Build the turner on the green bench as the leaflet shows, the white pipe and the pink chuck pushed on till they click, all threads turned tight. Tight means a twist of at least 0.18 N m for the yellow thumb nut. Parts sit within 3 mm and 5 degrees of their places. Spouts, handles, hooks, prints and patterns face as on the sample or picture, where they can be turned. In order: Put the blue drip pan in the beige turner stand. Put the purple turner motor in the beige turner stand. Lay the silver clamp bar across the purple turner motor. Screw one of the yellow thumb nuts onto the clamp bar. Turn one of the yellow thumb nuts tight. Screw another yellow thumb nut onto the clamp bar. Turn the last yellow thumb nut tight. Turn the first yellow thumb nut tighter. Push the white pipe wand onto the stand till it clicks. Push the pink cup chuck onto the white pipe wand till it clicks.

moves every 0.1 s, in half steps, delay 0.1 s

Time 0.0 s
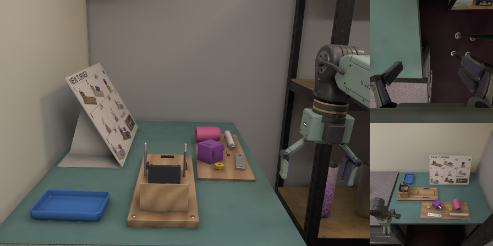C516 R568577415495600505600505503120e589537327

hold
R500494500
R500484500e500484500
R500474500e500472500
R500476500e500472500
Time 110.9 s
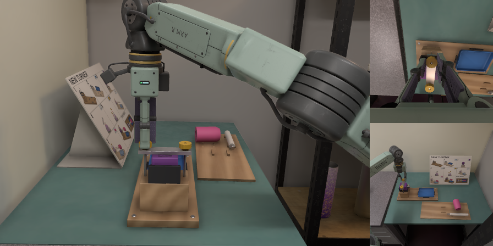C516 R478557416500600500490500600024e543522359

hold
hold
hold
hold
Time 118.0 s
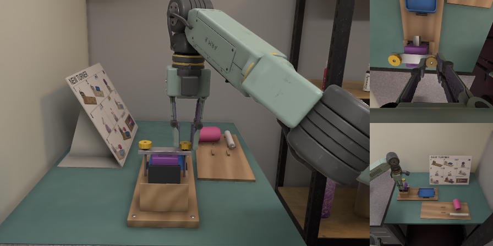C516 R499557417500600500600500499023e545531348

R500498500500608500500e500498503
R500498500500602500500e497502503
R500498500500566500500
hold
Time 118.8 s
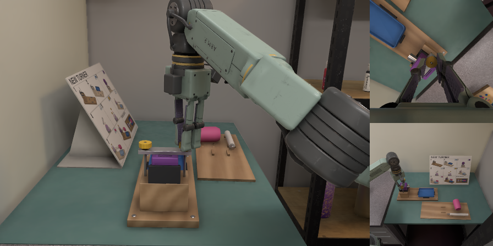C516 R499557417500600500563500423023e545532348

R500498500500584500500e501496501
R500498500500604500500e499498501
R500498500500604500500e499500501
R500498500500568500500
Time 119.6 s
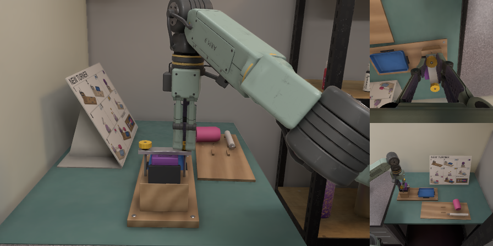C516 R499557418500600500491500400023e545532348

hold
hold
hold
R499500501
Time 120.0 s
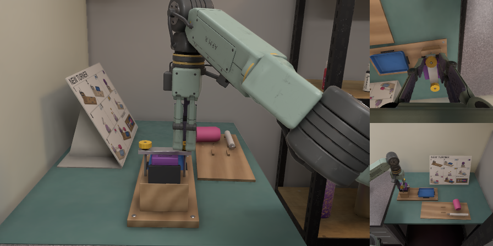C516 R499557417499600500490500401033e545532348

R500488503
R501474507501496501500
R505466534506484506500
R509470564511472511500
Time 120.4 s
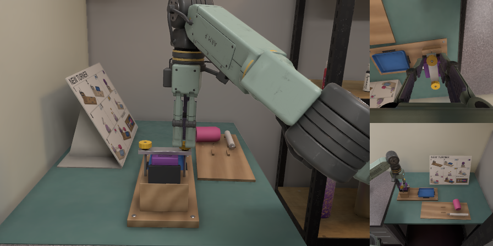C516 R499554418499600501491501400037e545530349

R521488594517464514500
R534508609521458516490
R540522618522454514500e483498525
R542526618524452510500e461522538
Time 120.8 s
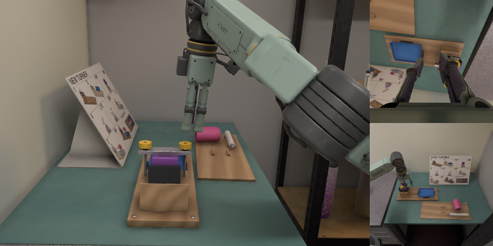C516 R503551436488599510515511402036e545525354

R542528618524454507500e454526553
R544530617521456504500e451526567
R544528617520456500500e458510580
R545530618517454497500e458514594
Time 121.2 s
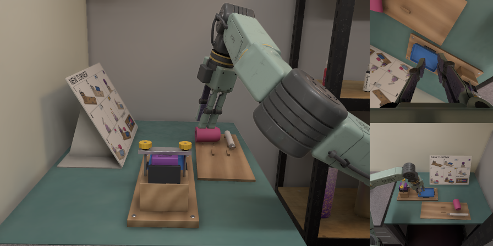C516 R512557461477595519545528415027e536529365

R544530617514454495500e466506606
R544530617513456490500e467516618
R544526614507456487500e479510624
R547530617504454484500e493500630
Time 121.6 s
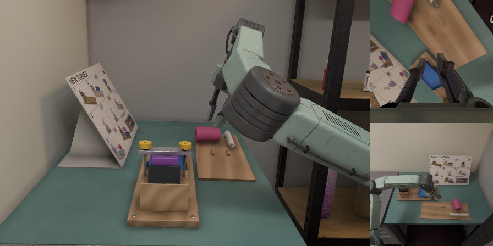C516 R521563486474594520571533438027e528531387

R544530614502454484500
R544528614499454484500
R544530614496454482500
R541534608495456483500
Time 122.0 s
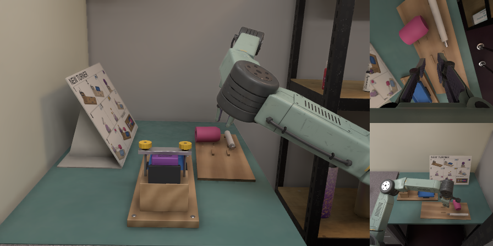C516 R530570511480597512591523466027e529530416

R536538591493460484500
R527538568493468487500
R515534541494476491500
R505526520497486497500
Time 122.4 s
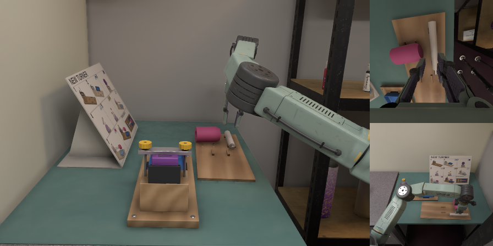C516 R538577530489599502599511493027e536534440

R501516507500492497500
R499510501
hold
hold
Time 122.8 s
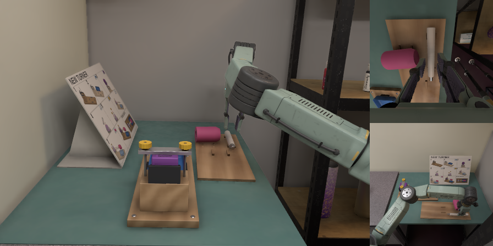C516 R539581533492600500600508500027e537536444

hold
R500510500
R499524499
R496538499
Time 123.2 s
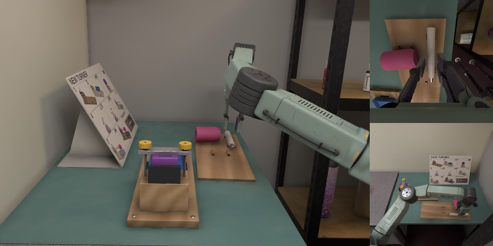C516 R539583533491600500600509500027e537536444

R496544501
R497538500
R497524500
R500512500
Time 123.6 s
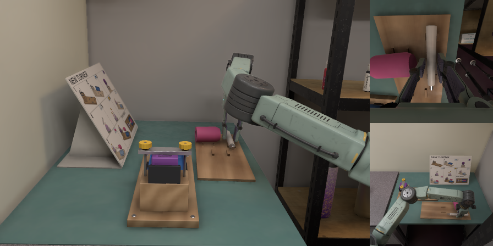C516 R538591533491600500600509500027e535540443

hold
hold
R500500500500500500481
hold
hold
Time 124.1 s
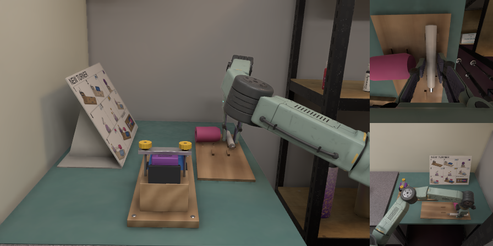C516 R538592533491600500600509500027e535541443

hold
hold
hold
hold
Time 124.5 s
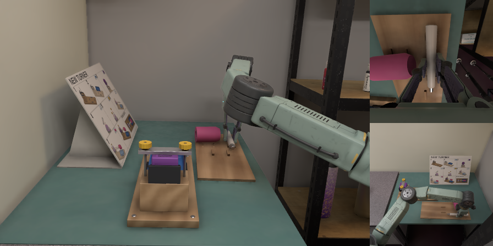C516 R538592533491600500600509500019e534541443

hold
hold
hold
R500486500
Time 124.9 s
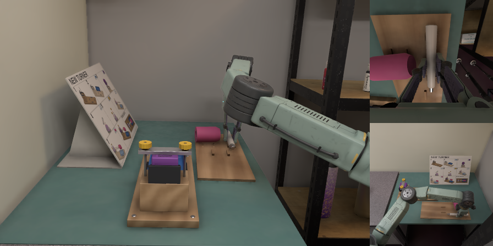C516 R538592533491600500600509500019e534541443

R504470499501500501500
R524458493507500504500
R536454479515500507500
R503458446523500509500
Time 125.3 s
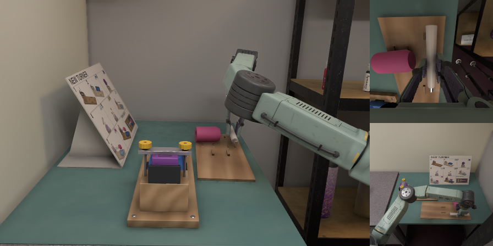C516 R541586532489599504599511500019e535538442

R456468415525500509500e452490371
R426478399523500509500e449514357
R419482400518500507500e458536365
R418482401513498510500e472534377
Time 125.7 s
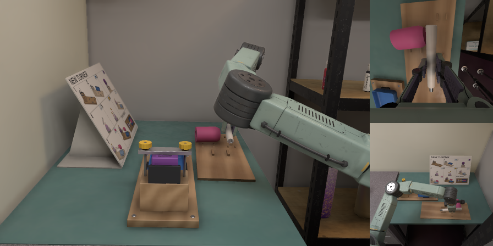C516 R535580517483597519598517502019e527535418

R418482401507498510500
R418482399503498509500
R419482400496496507500
R421484401490496507500
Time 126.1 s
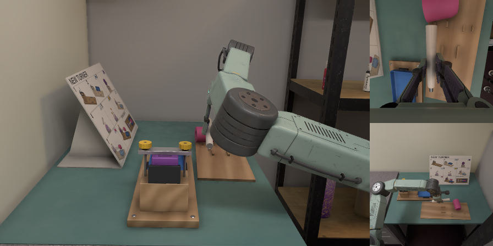C516 R516575493475593526597524505019e524540392

R421484401484496507500
R421484401480496505500
R423482404477494505500
R432484413477494505500
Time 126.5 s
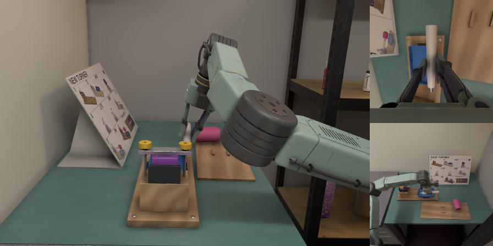C516 R499572472471595514596529504019e527539378

R446488427480496505500
R464494449484496504500
R479496467490498501500
R492498483
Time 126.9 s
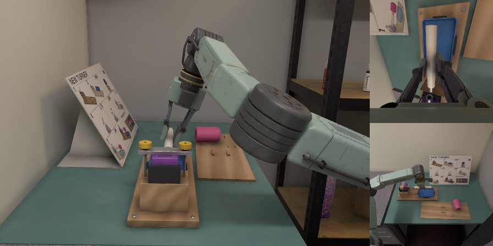C516 R489570459468595502595531504019e530535372

R496498490496500501500
Re499504501
hold
hold
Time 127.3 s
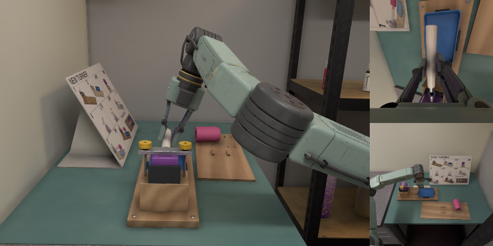C516 R488569456468595499595532503019e530534372

hold
R501500493
R502500484500498500500
R502500479
R502500482
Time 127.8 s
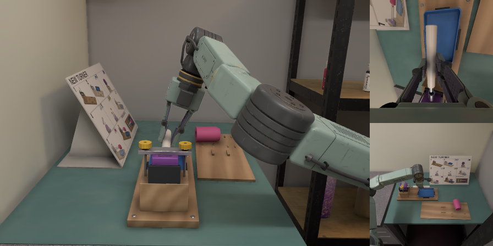C516 R488569454468595499595532503019e531535371

R502500479
R500500475
R502500473
R500500477
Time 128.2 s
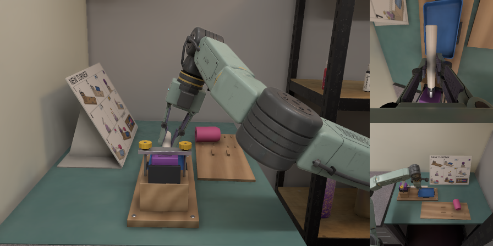C516 R488569450468595499595532503019e532536366

hold
R500500489
hold
hold
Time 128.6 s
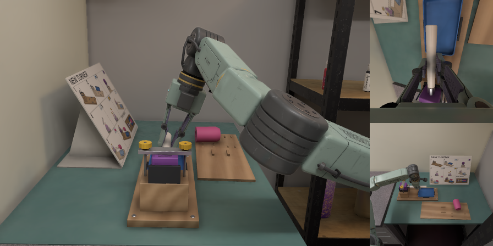C516 R489569448468595499595532503019e533536365

R500500483
R500500475
R500500469
R500500466
R500500466
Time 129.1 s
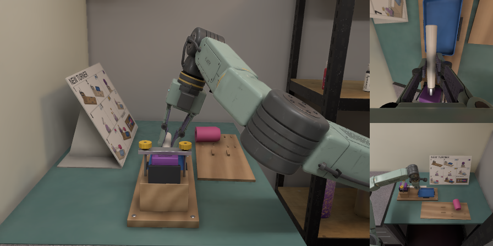C516 R489569448467595500594533503019e533536364

R500500466
hold
hold
R500500486
R500500503
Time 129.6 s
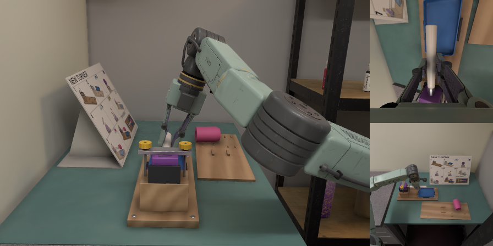C516 R489569448467594501594533503019e534536363

R500500506
R500500503
hold
hold
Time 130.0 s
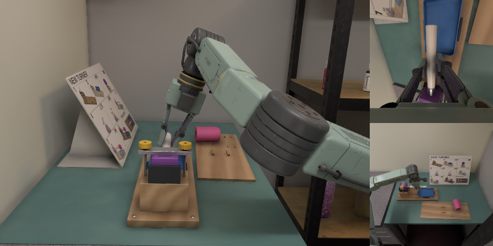C516 R489569448467595501594533503019e533536364

R500500503496498499514
hold
hold
hold
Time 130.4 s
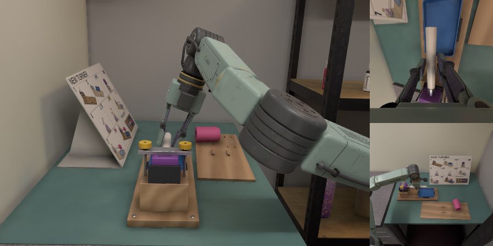C516 R489569449468595499595532503030e533536365

hold
R500500500
R503492500
R506480500
R508466511501508501500
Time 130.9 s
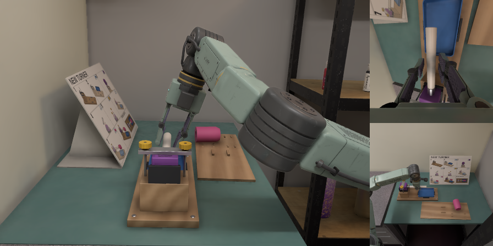C516 R489569449468595499595532503033e533535366

R511452531503522500500
R518458564503538500500
R529484595501552501500
R537506615500558503537
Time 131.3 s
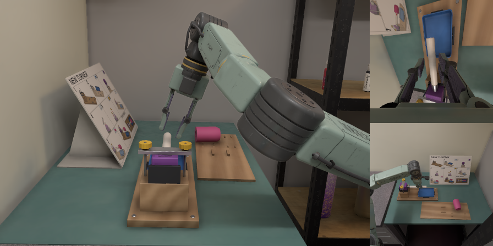C516 R491560456468595505594532489033e532532370

R541518622500562503500e471522573
R544522622497562503500e472524580
R544524619496562501500
R547524619493562499500
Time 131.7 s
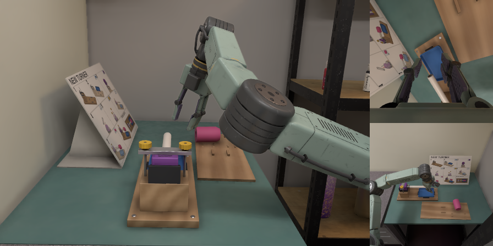C516 R499563481472594517580533450049e526536385

R545524618492560497500
R545524618489562494500
R545524615486560491500
R543522607486556491500
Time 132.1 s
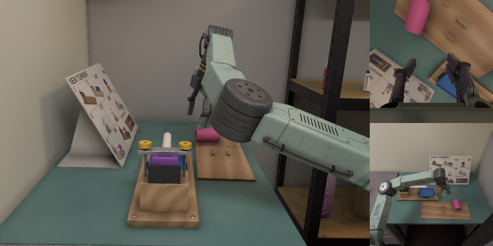C516 R509568506483596521550527418070e524538408

R534518590490548493500
R525514563494534494500
R515508538497522494500
R508504523499512496500
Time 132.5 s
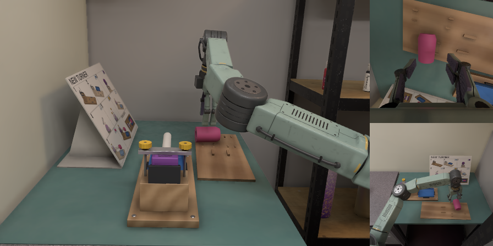C516 R516572525496599516519517403070e528541430

R503502511500506500500
R503502506
hold
R500500500501500499500
